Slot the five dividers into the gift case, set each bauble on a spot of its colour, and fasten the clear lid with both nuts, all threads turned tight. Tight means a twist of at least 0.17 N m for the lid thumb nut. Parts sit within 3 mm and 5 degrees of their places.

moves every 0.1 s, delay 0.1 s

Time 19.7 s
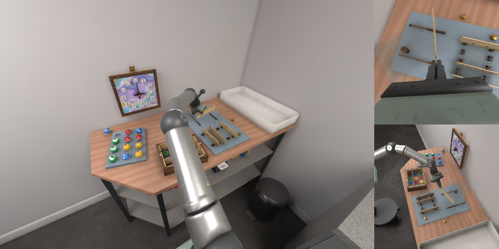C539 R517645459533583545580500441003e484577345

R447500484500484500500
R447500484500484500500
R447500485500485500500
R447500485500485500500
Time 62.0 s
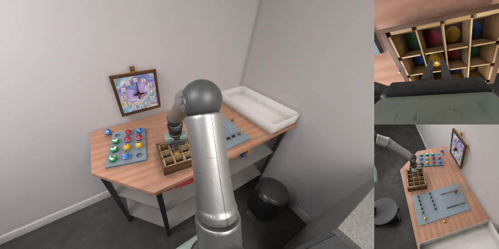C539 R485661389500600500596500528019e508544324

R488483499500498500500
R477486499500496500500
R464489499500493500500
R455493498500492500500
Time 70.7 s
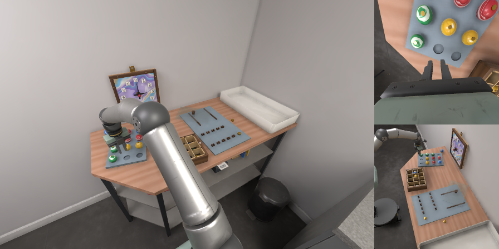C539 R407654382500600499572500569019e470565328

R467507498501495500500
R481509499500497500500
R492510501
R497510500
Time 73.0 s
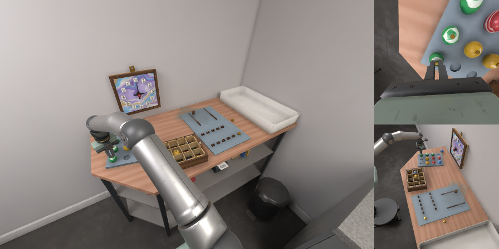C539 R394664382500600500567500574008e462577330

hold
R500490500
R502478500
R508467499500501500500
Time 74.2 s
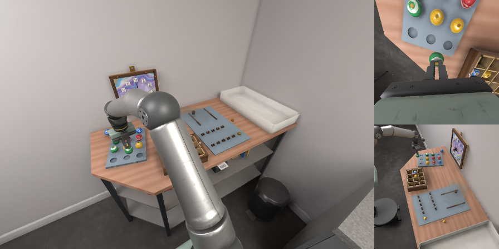C539 R428644380500600500581500559008e487548321

R552500497500508500500
R552500497500508500500
R553500498500509500500
R553500497500509499500
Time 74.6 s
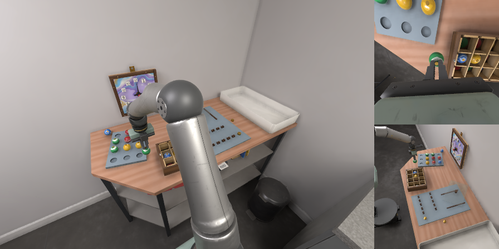C539 R451644378499600500588500548008e499540315

R552500497499509499500
R552500498499509500500
R553501498500509500500
R550503497500508500500
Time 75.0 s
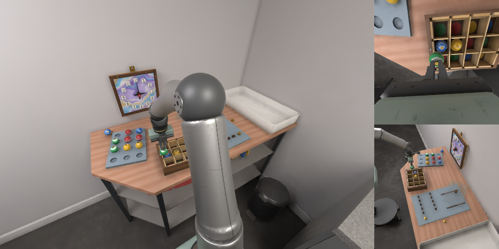C539 R478644377499600500594501533008e508535310

R545507497500507499500
R532510499500506499500
R518510499
R507507500500501500500
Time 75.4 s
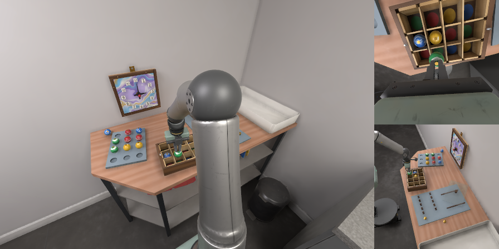C539 R489648376500600500596500527008e512533308

hold
R500500500
hold
R500501500
R500508500
R500516500
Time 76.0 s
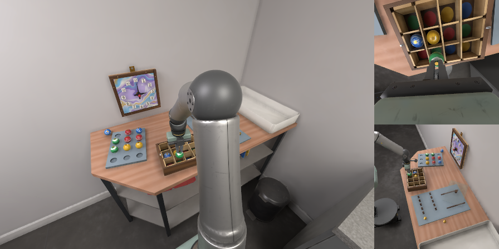C539 R490649376500600500596500527008e512534309

R500524500
R500527500
R500523500
R500515500
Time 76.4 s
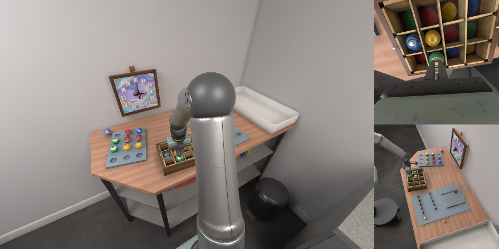C539 R490659376500600500596500527008e511537316

R500507500
R500502500500500500511
hold
R500500500
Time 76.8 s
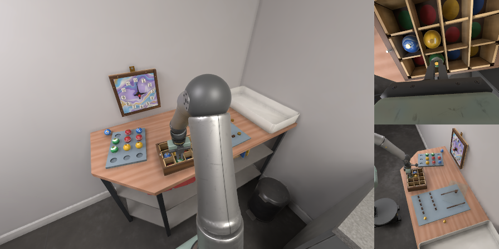C539 R490662376500600500596500527019e510538317

hold
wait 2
R500493500
R498485501
R489483505500499500500
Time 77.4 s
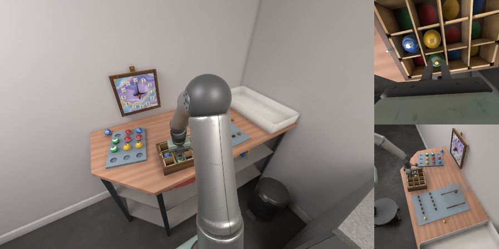C539 R490660376500600500596500527019e511537315

R479486510500497500500
R468490515500495500500
R460493519500494500500
R456497521500494500500
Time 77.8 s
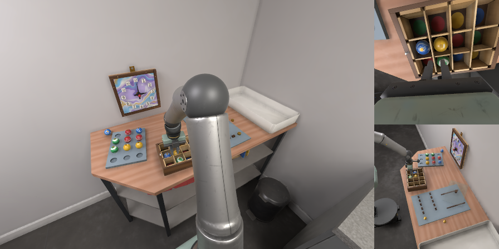C539 R477654383500600500594500533019e506539318

R455499522500494500500
R455500522500494500500
R455500521500493500500
R455500521500493501500
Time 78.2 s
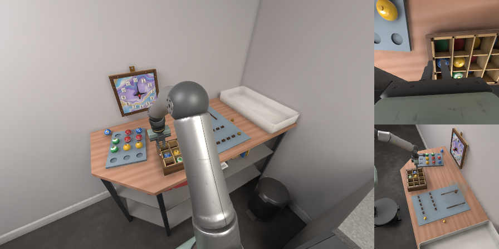C539 R459654391500600499591500541019e497548326

R455500522501494501500
R455501522501494500500
R456502521500494500500
R459503520500494500500
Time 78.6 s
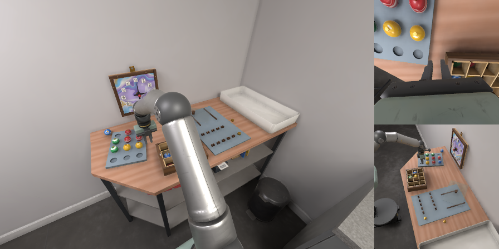C539 R439654401500600500587500550019e486561335

R463504518501494500500
R473507513501496501500
R485509508500498501500
R494509504
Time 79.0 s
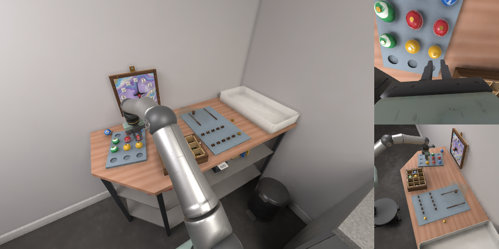C539 R426657407500600500583500556019e478573339

R498509500
hold
R501501500
hold
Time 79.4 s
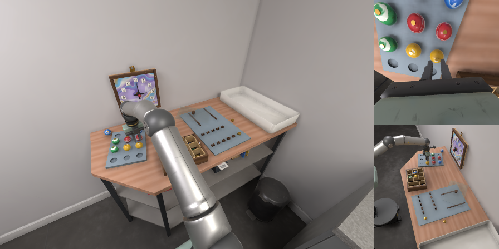C539 R425659408500600500583500556019e478574340

hold
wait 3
R499505501
R499510502
R500512501
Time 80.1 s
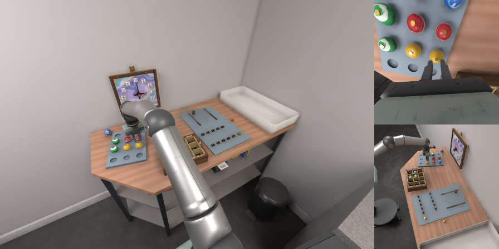C539 R424661408500600500583501556019e477575340

R500510500
R500506500
hold
hold
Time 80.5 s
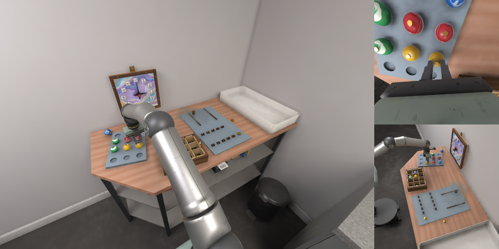C539 R424664408500600499583500556019e477576341

R500500500500500500488
hold
hold
hold
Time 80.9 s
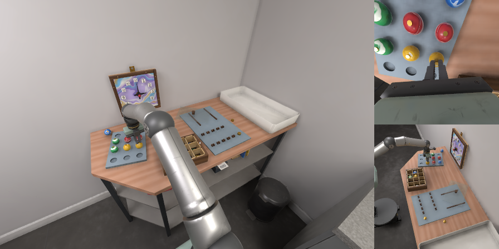C539 R424664408500600500583500556009e477576341

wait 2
R500490500
R501479500
R506469500500501500500
R513465500500502500500
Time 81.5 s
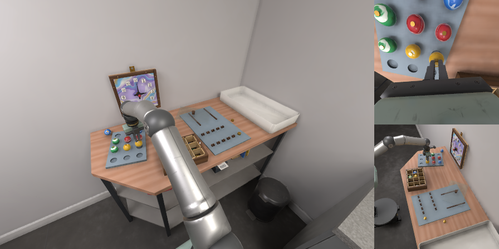C539 R426654408500600500583500555009e479572339

R525467500500504500500
R535474500500506500500
R543483500500507500500
R548491499500508500500
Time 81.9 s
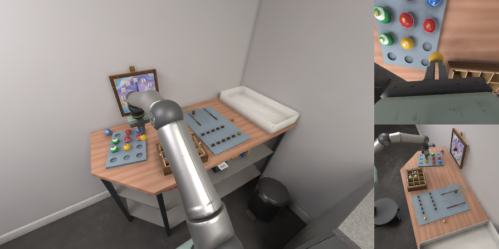C539 R440645408500600500587500549009e488561335

R550497499500509500500e529480494
R550499500500509500500e527483494
R550500500500508500500e524484493
R550499499499508499500
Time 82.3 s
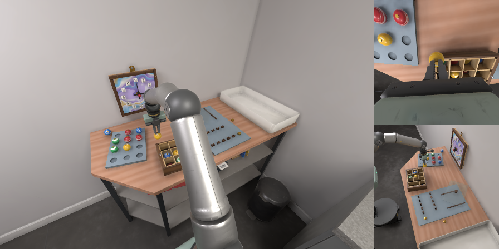C539 R462644408499600501593500537009e500552332

R550500499499509499500
R550502500500509500500
R548504500500508500500
R542507500500507500500
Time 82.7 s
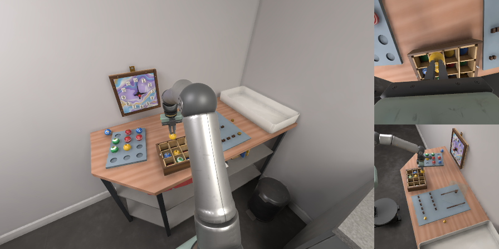C539 R484645408500600500597500524009e508548329

R529509500500505500500
R517510500500503499500
R507507500
hold
